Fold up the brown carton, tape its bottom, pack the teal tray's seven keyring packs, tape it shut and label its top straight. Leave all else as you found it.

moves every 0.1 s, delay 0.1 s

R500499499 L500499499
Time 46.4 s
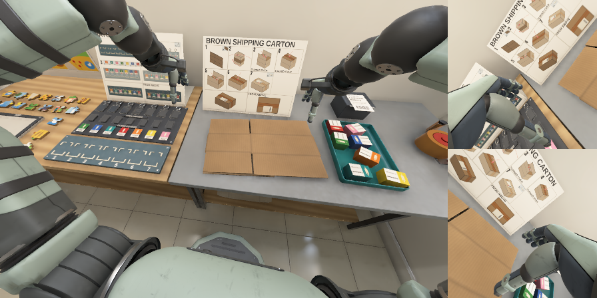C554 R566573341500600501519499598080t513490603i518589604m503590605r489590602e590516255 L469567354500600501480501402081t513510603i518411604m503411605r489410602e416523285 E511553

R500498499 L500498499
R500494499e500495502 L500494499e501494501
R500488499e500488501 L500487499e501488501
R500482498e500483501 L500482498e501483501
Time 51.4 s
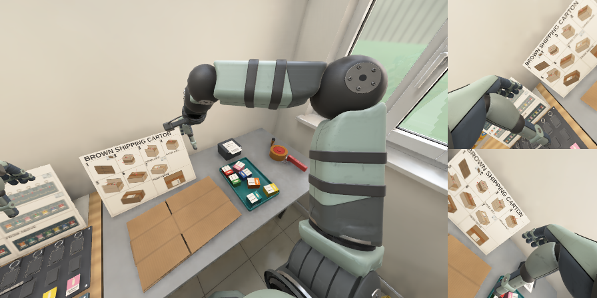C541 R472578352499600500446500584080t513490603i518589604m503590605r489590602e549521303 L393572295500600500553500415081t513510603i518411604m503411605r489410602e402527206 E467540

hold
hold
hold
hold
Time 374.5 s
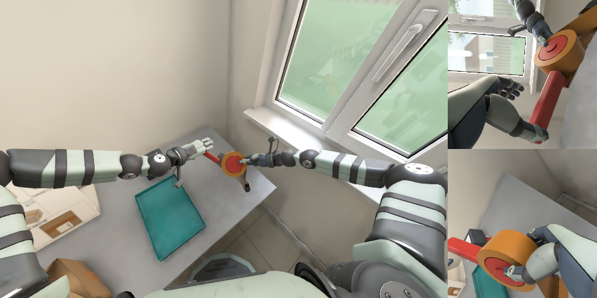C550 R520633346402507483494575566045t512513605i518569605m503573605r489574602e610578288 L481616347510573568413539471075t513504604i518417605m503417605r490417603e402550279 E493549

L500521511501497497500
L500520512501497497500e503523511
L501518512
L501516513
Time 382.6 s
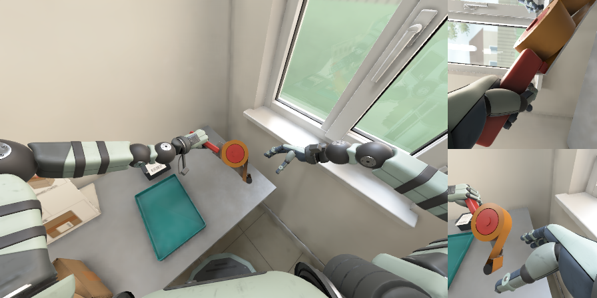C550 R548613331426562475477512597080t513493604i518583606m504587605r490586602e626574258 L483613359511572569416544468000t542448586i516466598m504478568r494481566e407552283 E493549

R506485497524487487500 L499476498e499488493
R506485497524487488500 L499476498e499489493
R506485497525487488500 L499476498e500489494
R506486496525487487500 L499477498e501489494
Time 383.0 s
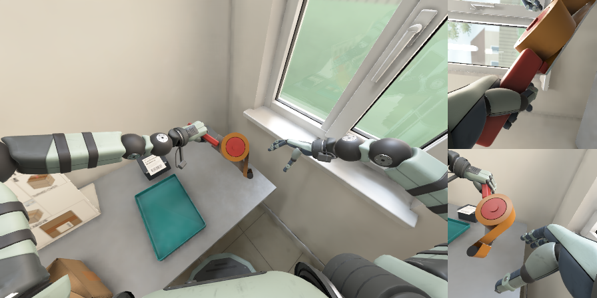C550 R552606331446584492456480587080t513493604i518583606m504587605r490586602e627576254 L482602359511572569416544468000t542448585i516467598m504478568r494481566e406544279 E493549

R506486496525487487500 L500476499e501490494
R506486496525487488500 L499476499e500491494
R506486496525487488500 L499476498499499498500e500490493
R504490496519490490500 L499481498e501493495
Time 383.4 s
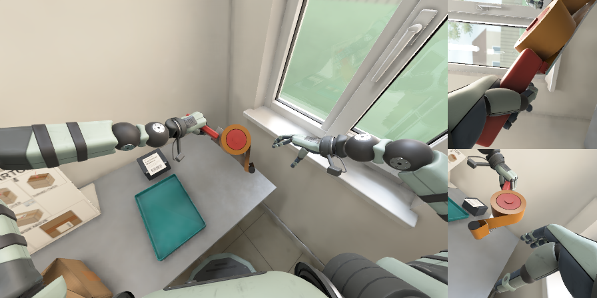C550 R556601330460591514438462569080t513493604i518583606m504587605r490586602e627577250 L483593359511572569416544468000t542448585i516467598m504478568r494481566e406540276 E493549

R501494498 Le501498499
R499498499502499499500
hold
hold
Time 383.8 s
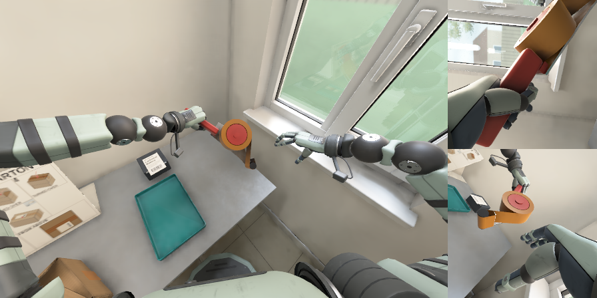C550 R557599330467591526428458556080t513493604i518583606m504587605r490586602e627578249 L483589359511572569416544467000t542448585i516467598m504478568r494481566e406538275 E493549

hold
L499497497
R499498497 L499496497
hold
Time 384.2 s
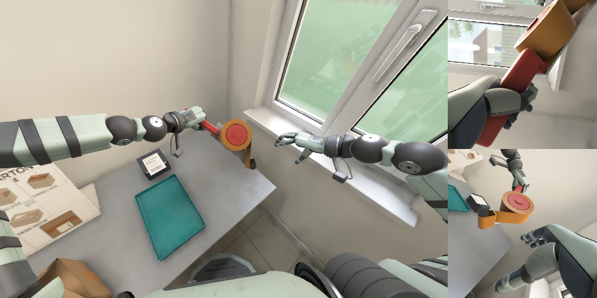C550 R557599330467591526428458556080t513493604i518583606m504587605r490586602e627579248 L483589359511572569416544467000t542448585i516467598m504478568r494481566e406538275 E493549

hold
hold
Rt504502501i500505498
Rt526517501i501512496m500506500r500503499
Rt546542491i503525487m500519496r499510497
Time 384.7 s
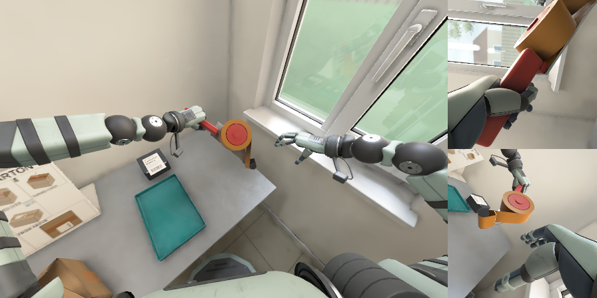C550 R557599330467591526428458556079t515494605i518584606m504587605r490586602e627579248 L483589359511572569416544467000t543448586i516467598m504478568r494481566e406538275 E493549

Rt545564474i504529482m500530490r497525489
Rt517573461i504526481m500530486r496526486
Rt491558465i502515487m500520488
Rm500512490r499509493
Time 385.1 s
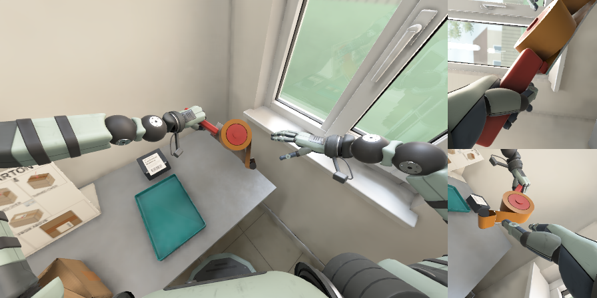C550 R557599330467591526428458556040t564564577i521614589m503620594r486612591e627579248 L483589359511572569416544467000t543448586i516467598m504478568r494481566e406538275 E493549

Rt489513492i501503496m500507494r499507494
Rt494505498i500502498m500504496r500505495
Rt496502500r500504496 L499487498
Rr500502498 L499467498
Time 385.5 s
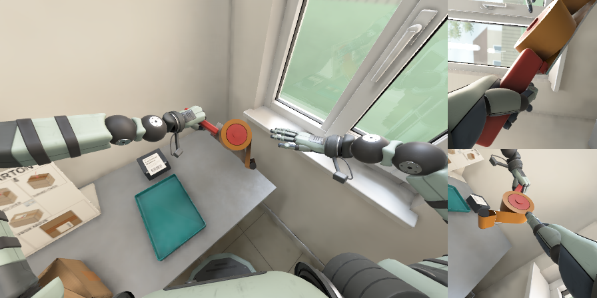C550 R557599330467591526428458556024t549586563i522617585m503629586r485621583e628579248 L483587359510572569416544467000t543448586i516467598m504478568r494481566e406537274 E493549

Rt498501500 L499452497
Ri500500499 L499448497
L500448498e505484487
Rt501500500 L499448499e506486489
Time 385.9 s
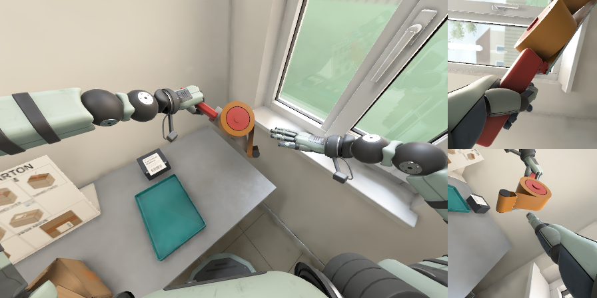C550 R557599330467591526428458556023t547587563i522617585m503629586r485622582e627579248 L483569359511572569416544468000t543448586i516467598m504478568r494481566e408530269 E493549

Ri501504495 L498460499e505489492
Rt499500500 L498480498e503495497
Le500500501
Rt499500500
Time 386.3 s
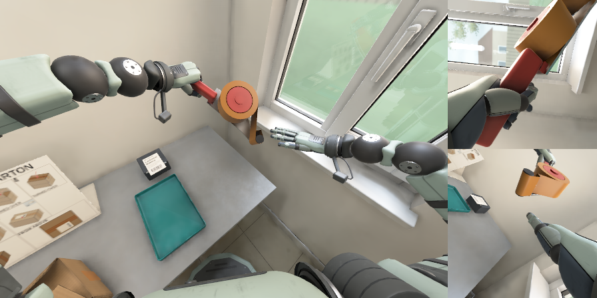C550 R557599330467591526428458556023t547587563i522618585m503629586r485622582e627579249 L482556359511572569416543467000t543448585i516467598m504478568r494481566e410525265 E493549

Ri500499500
Ri500502497
hold
B497502506
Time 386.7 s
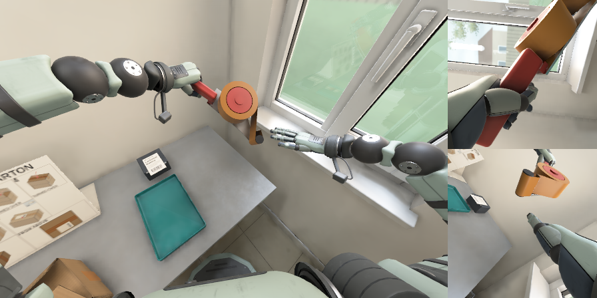C550 R557599330467591526428458556023t546587563i522617586m503629586r485622582e627579248 L482556359510572569416543467000t543448585i516467598m504478568r494481566e410525265 E493549

B492506517
B486511530
B481515541
B476518550
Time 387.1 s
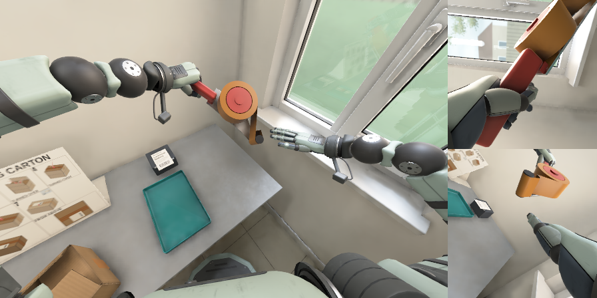C550 R556599329466591526429458556024t546587563i522618585m503629586r485622582e627579246 L482557358510572569416543467000t543448585i516467598m504478568r494481566e410525266 E493549

B472521559
B468523567
B466525572
Ri500499500 L500498497 B464526575
